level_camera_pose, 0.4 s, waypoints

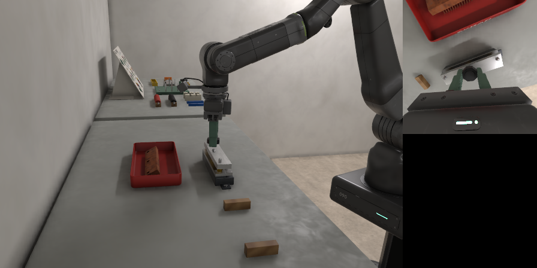R 38 297 845, 0 100 0, 11 0 99, 32. Base. Camera 391, 0 31 95, 100 -2 0
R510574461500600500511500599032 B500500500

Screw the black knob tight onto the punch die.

R510574461500600500511500599023
